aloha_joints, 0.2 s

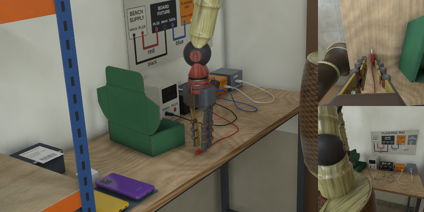R joints -52 27 46 92 1 14 -60, 319 377 40, 0 0 -100, 93 36 0, 24. Torso joints 375. Camera -879 1121 617, 85 -43 -31, -47 -88 -7
[-0.915, 0.472, 0.806, 1.614, 0.011, 0.244, -1.039, 0.18, 0.375]

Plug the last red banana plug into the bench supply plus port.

[-0.914, 0.485, 0.803, 1.601, 0.012, 0.249, -1.041, 0.18, 0.375]
